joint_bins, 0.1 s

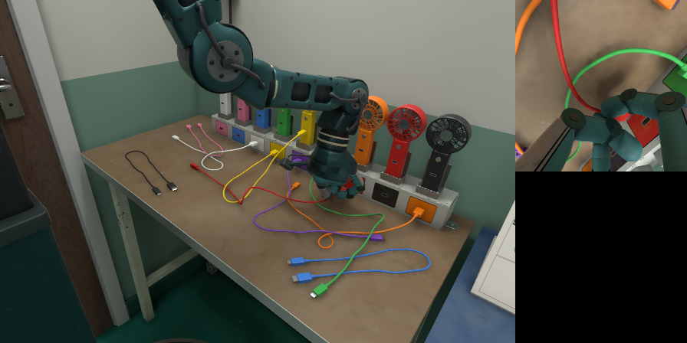R joints 22 16 62 -7 -94 -21, 455 -144 19, 38 -1 -93, 93 0 38, 15, tips 0 29 105, 8 5 134, -8 5 134. Torso joints 831. Base. Camera -111 -419 439, 64 58 -50, 68 -73 1

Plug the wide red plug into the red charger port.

127 131 122 128 131 129 0 128 128 128 128 128 128 128 128 128 128 128 128 128
